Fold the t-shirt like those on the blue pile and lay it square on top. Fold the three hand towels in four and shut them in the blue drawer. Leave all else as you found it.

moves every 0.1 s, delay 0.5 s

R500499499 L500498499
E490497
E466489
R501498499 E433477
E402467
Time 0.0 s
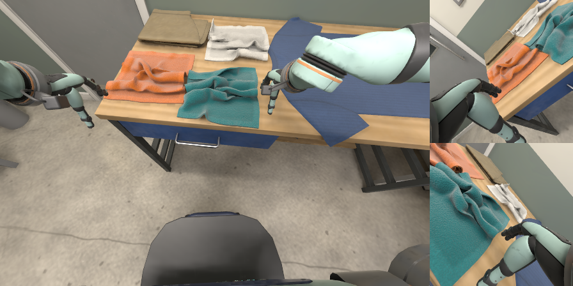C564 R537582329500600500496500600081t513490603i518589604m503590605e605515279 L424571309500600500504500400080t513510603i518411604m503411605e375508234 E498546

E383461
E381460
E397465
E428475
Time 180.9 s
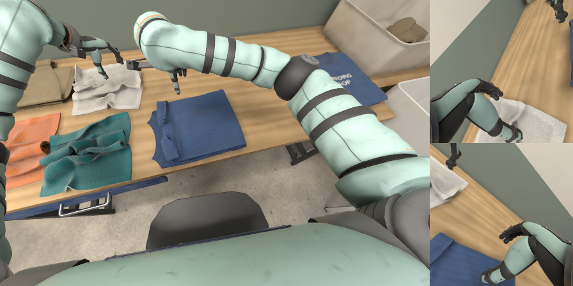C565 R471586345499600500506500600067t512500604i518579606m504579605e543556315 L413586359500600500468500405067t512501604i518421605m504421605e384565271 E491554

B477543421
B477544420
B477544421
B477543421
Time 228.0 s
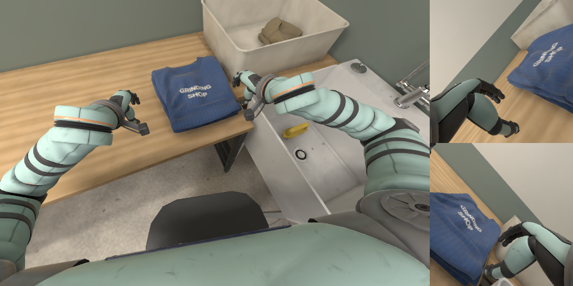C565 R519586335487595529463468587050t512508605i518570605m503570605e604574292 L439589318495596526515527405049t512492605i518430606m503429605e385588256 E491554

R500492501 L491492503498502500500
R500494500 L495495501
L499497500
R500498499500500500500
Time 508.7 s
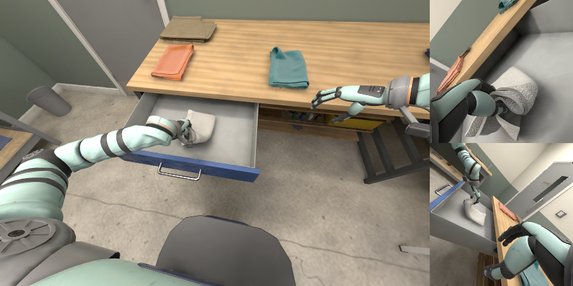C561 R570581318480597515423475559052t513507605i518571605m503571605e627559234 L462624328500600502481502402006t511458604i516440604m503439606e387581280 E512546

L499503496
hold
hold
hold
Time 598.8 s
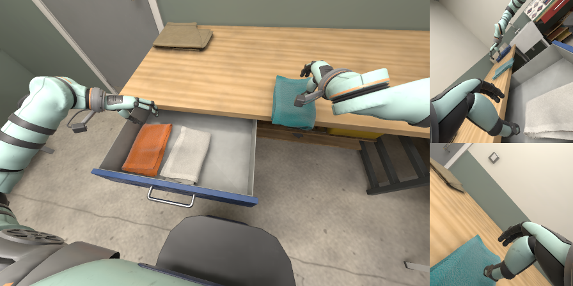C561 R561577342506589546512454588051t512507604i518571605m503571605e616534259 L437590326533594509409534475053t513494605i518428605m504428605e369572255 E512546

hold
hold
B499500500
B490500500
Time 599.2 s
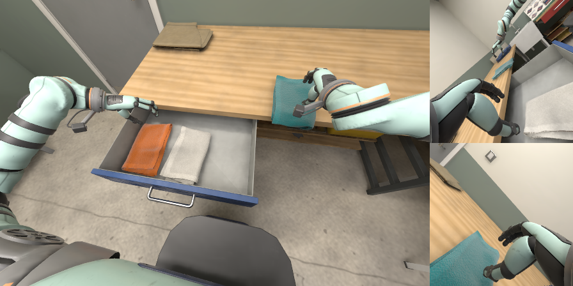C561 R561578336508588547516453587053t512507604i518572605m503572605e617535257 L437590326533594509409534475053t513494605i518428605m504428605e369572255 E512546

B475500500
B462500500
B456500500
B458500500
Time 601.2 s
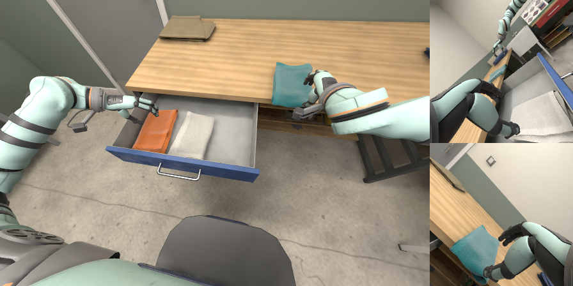C561 R561578335509588547517452586053t512507604i518572605m503572605e617535257 L437590326533594509409534474053t513494605i518428605m504428605e369572255 E512546

R500514496508500498500t500499500i500501500
R500513496508500499500
R499514497508500499500m500501500
R500515498509500498500e497517503
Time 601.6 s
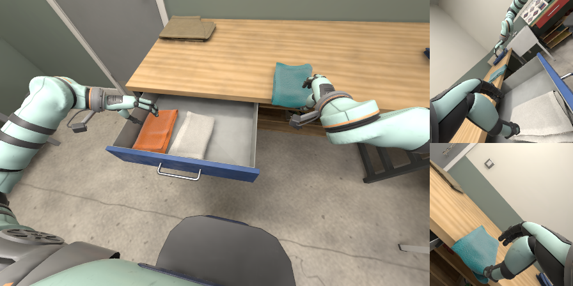C561 R561581334510585552517447583053t512506604i518572605m503572605e618538257 L437590326533594509409534475053t513494605i518428605m504428605e369572255 E512546

R501514499509500498500
R501514500508500498500
R501514501508500498500
R501513502508500498500
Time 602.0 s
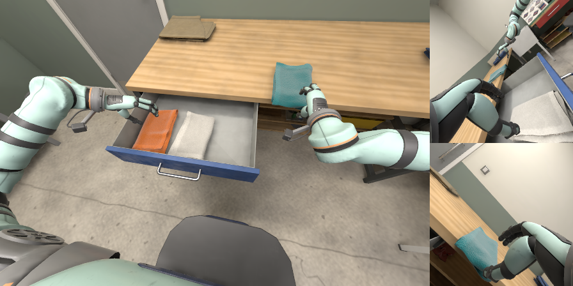C561 R561588333512577562515436576054t512506604i518573605m503573605e618547257 L437589326533594509409534475053t513494605i518428605m504428605e369572255 E512546

R501513504508500498500
R502513504508500499500
R501512504507500499500t501499500i500501500m500501500e493513504
R501509503506500499500e494510504
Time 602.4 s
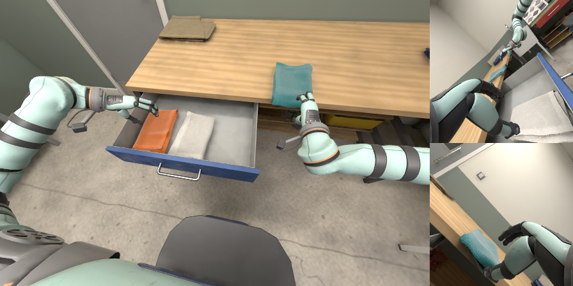C561 R561595334514568572513427567055t512506604i518573605m503573605e617554258 L437590326533594509409534474053t513494605i518428605m504428605e369572255 E512546

R501506501505500499500e495508503
Rt500499500
hold
hold
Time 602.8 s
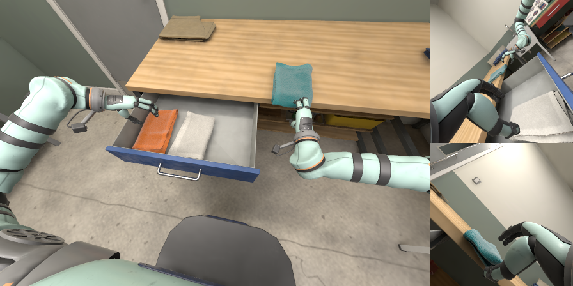C561 R562601336515559580511419558055t512506604i518573605m503573605e615562258 L437590326533594509409534474053t513494605i518428605m504428605e369572255 E512546

R501499502
R502500505
R502501508
R502501510
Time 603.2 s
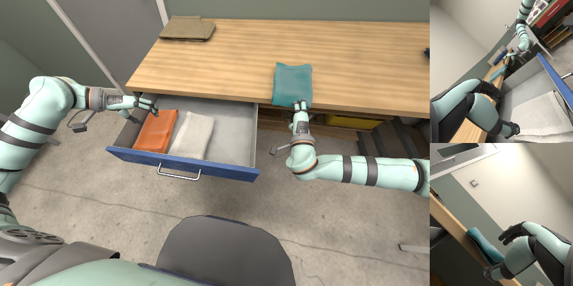C561 R562603337516554583510416553056t513505604i518574605m503574605e613565259 L437590326533594509409534474053t513494605i518428605m504428605e369572255 E512546

R503501510
R503500510
R503500511
R503499512
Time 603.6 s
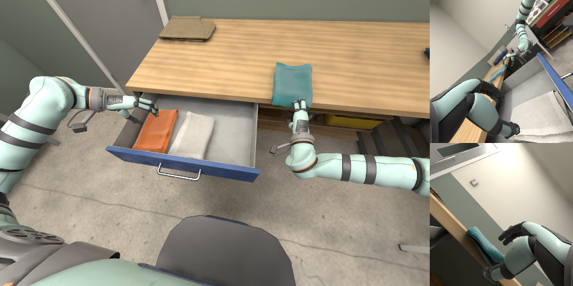C561 R562604339516554583510416553057t513505604i518574605m503574605e612565260 L437590326533594509409534474053t513494605i518428605m504428605e369572255 E512546

R503498512e495496508
R503498511e495496508
R503498511e495498506
R503498511e494499506
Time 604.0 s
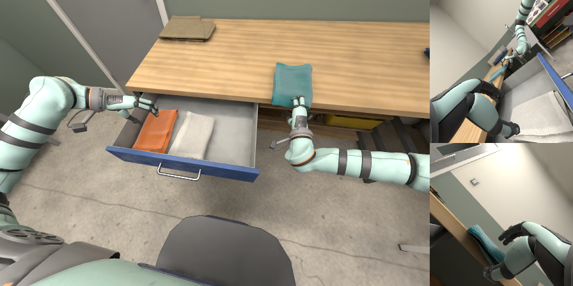C561 R563605344516554583510416553057t513505604i518574605m503574605e611565262 L437590326533594509409534474053t513494605i518428605m504428605e369572255 E512546

R502500510e494500506
R502502509e494502506
R502503507e495502505
R502502504
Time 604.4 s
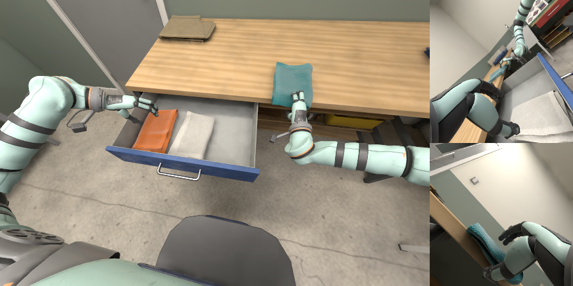C561 R564605349516554583510416553057t513505604i518574605m503574605e609564264 L437589326533594509409534474053t513494605i518428605m504428605e369572255 E512546

R501500501
hold
hold
R501500499
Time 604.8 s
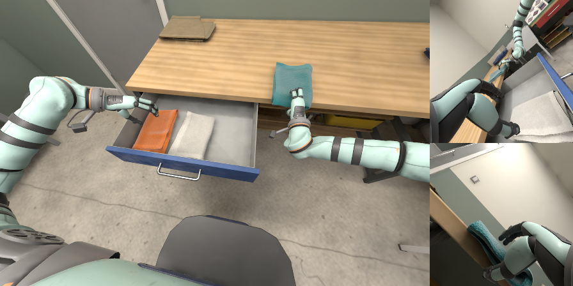C561 R565606354516554583510416553057t513505604i518574605m503574605e607564266 L437590326533594509409534474053t513494605i518428605m504428605e369572255 E512546

R501502499
R501502499500501501500
R501501499
R500500499
hold
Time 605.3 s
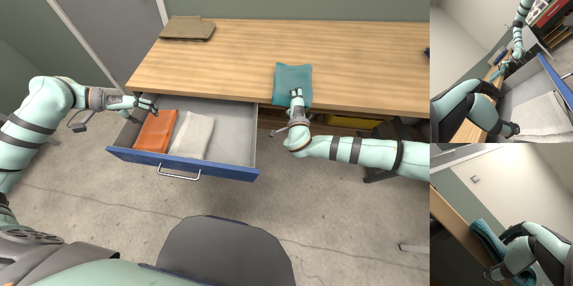C561 R565606355516554583510416553057t513505604i518574605m503574605e607564267 L437589326533594509409534475053t513494605i518428605m504428605e369572255 E512546

hold
R501501499
R501503499
R500503499
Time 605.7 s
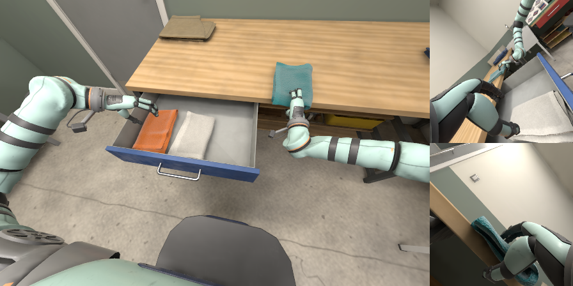C561 R566608355516554582511416553057t513505604i518574605m503574605e606565267 L437589326533594509409534474053t513494605i518428605m504428605e369572255 E512546

R500502499i499500500
hold
R501500500m501498500
Ri500498501
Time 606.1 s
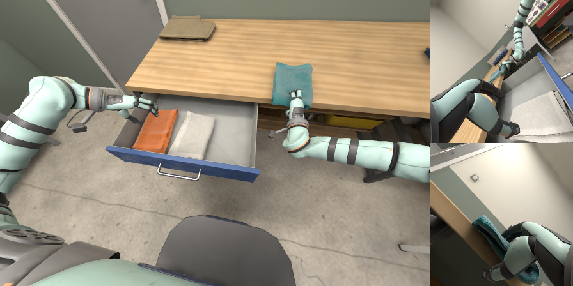C561 R566608355516554582511416553057t513505604i518574605m503575605e606566267 L437589326533594509409534474053t513494605i518428605m504428605e369572255 E512546

hold
Rm500497500
R501500499i500497500
hold
Ri500497500
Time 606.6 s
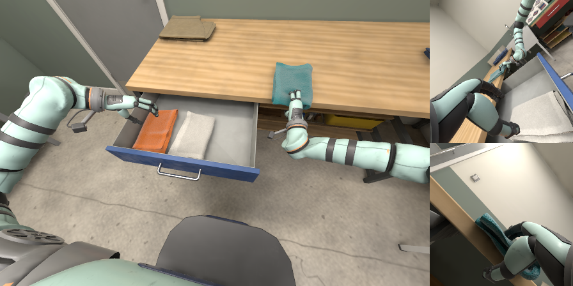C561 R565610356516554583511416553058t513505604i518576605m504576605e606567267 L437589326533594509409534475053t513494605i518428605m504428605e369572255 E512546

Rm500496500
R501500499
Ri500496500
Rt500502500m500496500
R500499499t500505500i500497500m500498500
R500498498500499499500t501516499i500490500m500494500
R500497497t500502500i500495500m500495500
R500497497t500510499i500491500m500494500
R500497497t499496500i500501500m500498500
R500497497t499499500i500501500m500495500
R500497497t500499500i500499500m500498500
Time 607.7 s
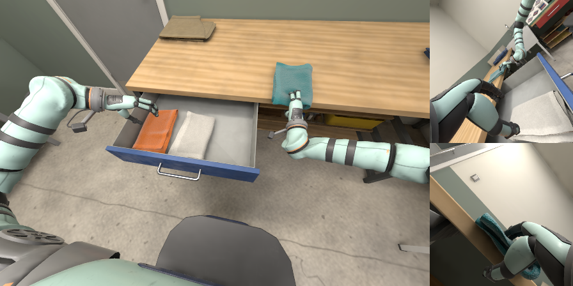C561 R565610355516554583511416553055t513507604i518575605m503575605e606567267 L437589326533594509409534474053t513494605i518428605m504428605e369572255 E512546

R500497497t501510499i500492500m500496499
R500497497t500501500i500498500m500498500
R500497497t500501500i500495500m500495500
R500497497i500495500m500495500
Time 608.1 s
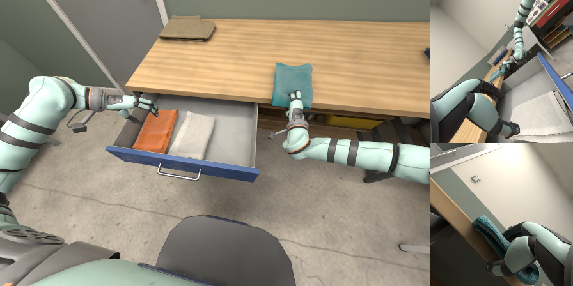C561 R565609355516554583510416553046t513514604i518572605m503572605e606566266 L437589326533594509409534474053t513494605i518428605m504428605e369572255 E512546

R501496497t500501501i500495500m500495500
R501496498i500495500m500495500
R500497498t500502500i500495500m500495500
R500498498i500495500m500495500
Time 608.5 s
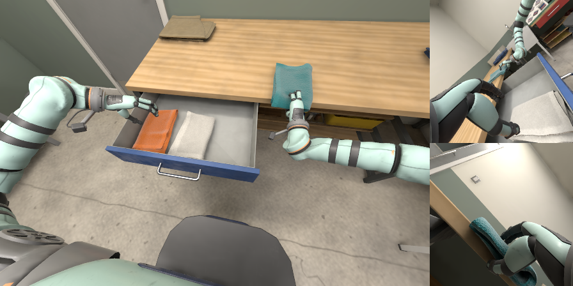C561 R565608354516554583510416553041t513517604i518570605m503570605e607566266 L437589326533594509409534474053t513494605i518428605m504428605e369572255 E512546

Rt500512498i500492499m500495499
Rt502527492i499483496m500491497
Rt503533487i499478493m500488496
Rt502520492i499484495m500490497
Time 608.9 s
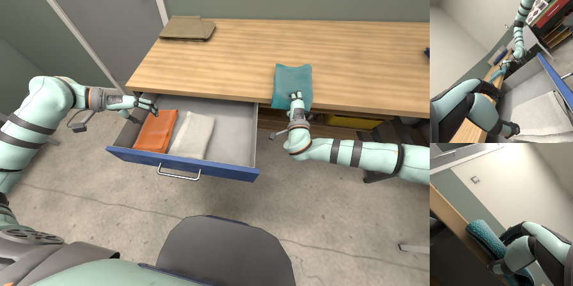C561 R565607353516554583510416553037t513516605i518566606m504566606e608565266 L437589326533594509409534474053t513494605i518428605m504428605e369572255 E512546

Rt501505498i500491498m500494499
Rt500500501i500493499m500496500
Rt500498501i500495499m500497500
Rt500498501i500496499
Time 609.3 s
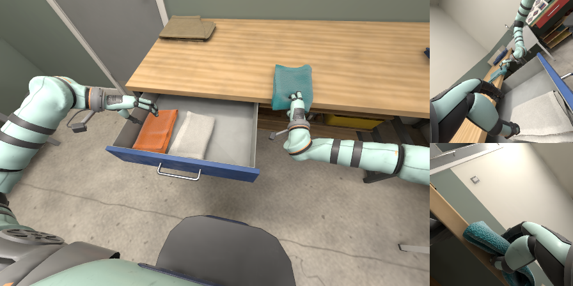C561 R565607353516554583510416553015t513531602i518558605m503560604e608565266 L437589326533594509409534475053t513494605i518428605m504428605e369572255 E512546

Rt500498501i500497500
Rt500498501i500498500m500498500
Rt500498501i500499500
Rt500498501m500499500
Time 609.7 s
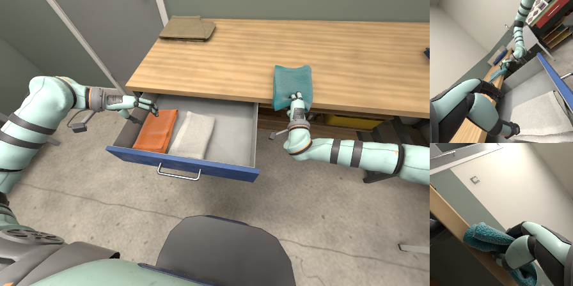C561 R565606353516553583510415553013t513532602i518558605m503558605e608565266 L437589326533594509409534475053t513494605i518428605m504428605e369572255 E512546

hold
Rt499499500i500499500
hold
hold
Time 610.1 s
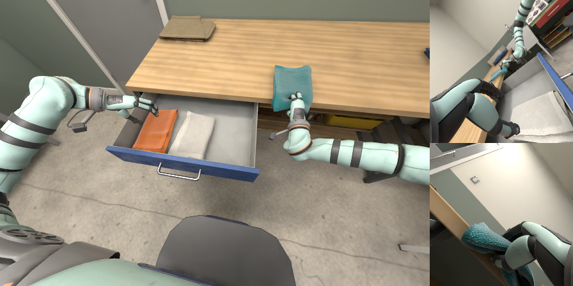C561 R565606353516553583510415553017t513528603i518558605m503558605e608565266 L437589326533594509409534475053t513494605i518428605m504428605e369572255 E512546

R501499500
R501498500t500497500i500498500m500498500
R500498499t500502500m500499500e499496503
R500497499t501511497i500494498m500497499
Rt502524491i500486495m500493497
R500497499t504534482i499477491m501488495
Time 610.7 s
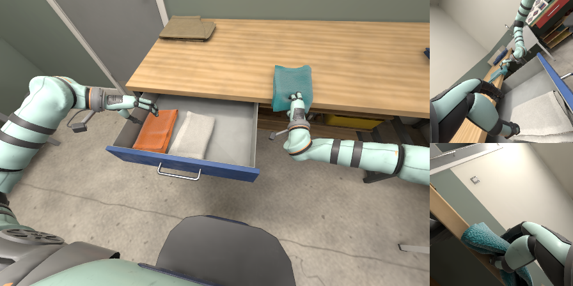C561 R565606353516553583510416553020t513525604i518558605m503558605e608565266 L437589326533594509409534475053t513494605i518428605m504428605e369572255 E512546

R501496499t505531482i499477490m501487495
R501496499t505528483i499477490
hold
R500497498t505528483i500476490m500488495
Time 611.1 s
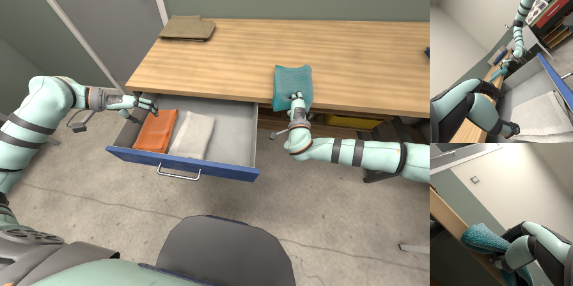C561 R565606353516554583510416553016t513529603i518557605m503557605e608564266 L437589326533594509409534474053t513494605i518428605m504428605e369572255 E512546

R500497498i494478491m500487495
R501497499m499486495
Rt505529483i496477490m500486495
Rt506529482i498476489
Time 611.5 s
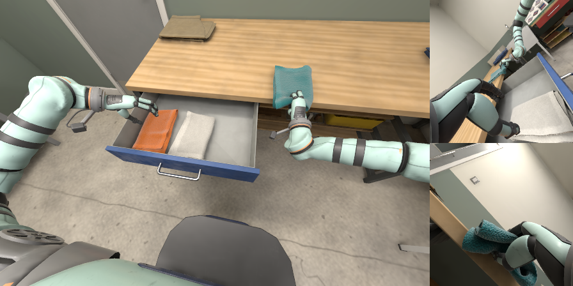C561 R565605353516554583510416553008t514535601i520555604m504556604e608563266 L437589326533594509409534475053t513494605i518428605m504428605e369572255 E512546

Rm501486494
Rt507530482m501485494
R500499499i498476489
hold
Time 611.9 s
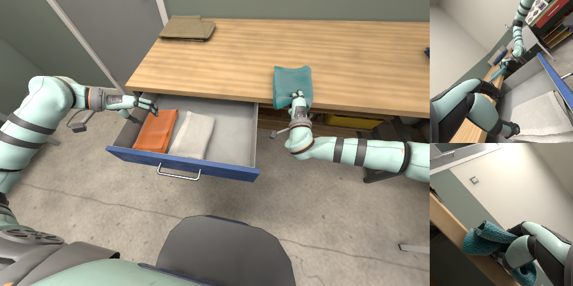C561 R565604352516554583510416553007t511535601i518554605m503556605e608563266 L437589326533594509409534474053t513494605i518428605m504428605e369572255 E512546

hold
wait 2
R501495499499500500500
R501492499498500501500
R501489499498500501500
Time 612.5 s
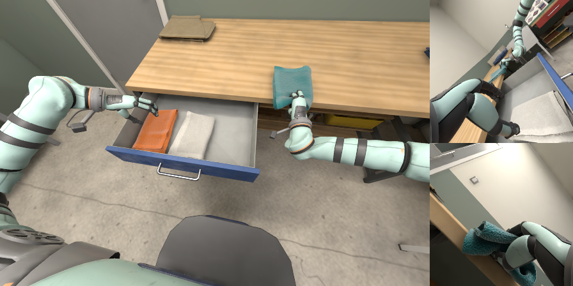C561 R565604352516554583510416553007t511535602i518554605m504555605e608563266 L437589326533594509409534474053t513494605i518428605m504428605e369572255 E512546

R500487499498500500500
R500485499498500501500
R501482500497500501500
R500481500496500501500e502483501
R501480500496500501500e502482501
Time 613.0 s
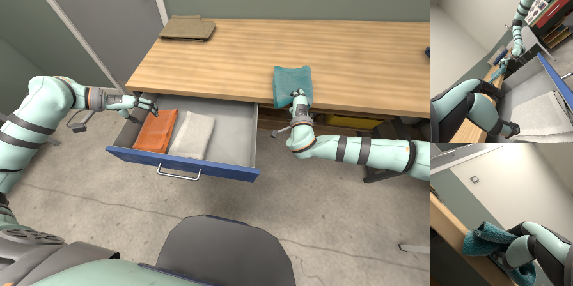C561 R565602352516555582510417555007t511535602i518554605m504555605e609562265 L437589326533594509409534474053t513494605i518428605m504428605e369572255 E512546

R500478499496500501500e503483500
R500478499496500501500e503484500
R500478500495500501500e502483500
R500478500495500501500i499476489e502481499
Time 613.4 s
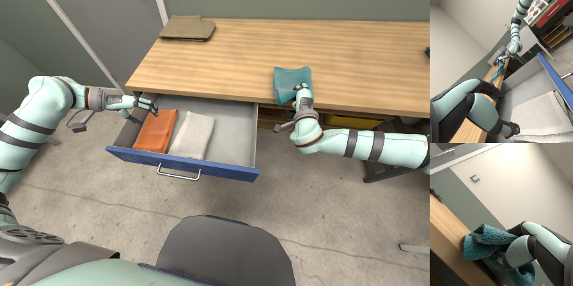C561 R565596353515559579511419558007t511535602i518553605m504555605e611557265 L437589326533594509409534474053t513494605i518428605m504428605e369572255 E512546

R500478499495500501500
R500479499494501501500t507531481
R500479499494500501500
R500479499495500501500
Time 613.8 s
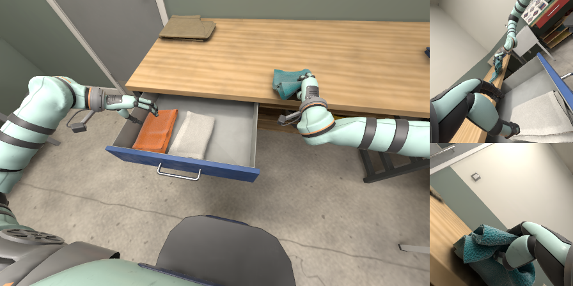C561 R565587353514564575512424563007t511535602i518553605m504555605e612549264 L437589326533594509409534474053t513494605i518428605m504428605e369572255 E512546

R500478499495500501500i499476488
R500478498494500501500
R500477497495500502500t507532480e498480498
R500476498495500502500e498481498
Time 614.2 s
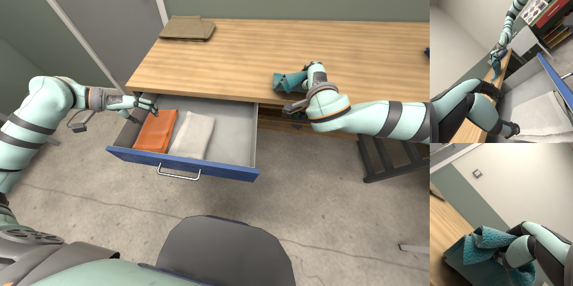C561 R564579353514571569514429570007t511534602i517553605m504555605e613542264 L437589326533594509409534475053t513494605i518428605m504428605e369572255 E512546

R499476497495500501500i498476489m500486494e498484498
R498477497495500501500
R497477496495500501500
R495479495495500501500m500486494
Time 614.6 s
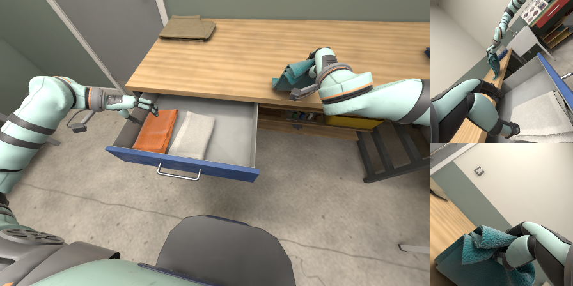C561 R564570352512577563515436575007t512534602i519552605m504554605e614535262 L437589326533594509409534474053t513494605i518428605m504428605e369572255 E512546

R491481495495500501500
R488483495495500501500t507533479i500476488m500486494
R484486494496500500500
R481489493498500500500
